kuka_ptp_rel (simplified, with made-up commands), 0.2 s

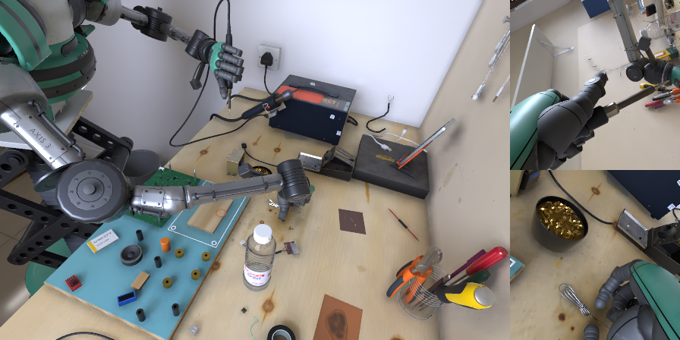R joints 54 35 -40 63 81 -69 -59, 605 -226 -2, 0 0 -100, 42 91 0, 9, tips 18 30 107, 18 65 108, 6 43 73, -10 40 65, -22 40 57. L joints 61 50 -66 122 14 -8 -19, 519 -37 265, 90 -41 -16, 36 89 -28, 0, tips 66 -95 79, 22 -46 76, 5 -43 70, -12 -40 63, -29 -44 58. Torso joints 218. Base. Camera 434 -728 558, 13 76 -64, 99 -10 7

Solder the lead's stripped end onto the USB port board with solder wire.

R: GRIP(9.3)
R: SET_little({little_x 0.9, little_y -1.1, little_z 1.6})
